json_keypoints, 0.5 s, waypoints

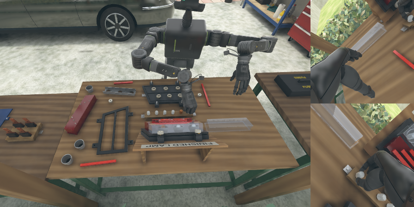R 605 45 42, 0 0 -100, 92 39 0, 7, tips 15 30 124, 16 62 126, 6 44 74, -10 41 65, -21 39 59. L 463 300 136, 0 0 -100, -100 1 0, 96, tips 15 12 123, 21 -106 124, 4 -106 125, -13 -107 122, -28 -104 102. Base. Camera 1169 -103 783, -63 -7 -77, -10 100 -1
{"right": {"points": [604.4, 45.1, 161.6, 592.3, 40.1, 41.5, 617.3, 50.7, 41.7], "thumb": [15.3, 30.4, 124.1], "index": [15.7, 61.6, 125.5], "middle": [6.0, 43.5, 73.7], "ring": [-9.7, 40.5, 65.5], "little": [-21.5, 39.1, 58.8]}, "left": {"points": [463.3, 300.8, 256.2, 405.1, 300.9, 136.3, 521.1, 299.9, 136.1], "thumb": [15.1, 12.0, 123.1], "index": [21.1, -105.7, 124.2], "middle": [4.0, -106.2, 125.3], "ring": [-12.5, -106.9, 121.5], "little": [-28.1, -104.4, 102.2]}, "base": [0.0, 0.0, 0.000]}

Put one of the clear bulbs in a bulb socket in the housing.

{"right": {"points": [601.2, 45.4, 171.7, 592.4, 41.7, 51.7, 610.9, 49.5, 51.7], "thumb": [16.2, 44.7, 120.1], "index": [17.5, 47.3, 120.4], "middle": [6.1, 43.8, 67.8], "ring": [-9.6, 40.5, 59.7], "little": [-20.9, 39.8, 54.2]}, "left": {"points": [463.6, 301.1, 255.1, 405.3, 301.1, 135.2, 521.3, 301.2, 135.0]}}
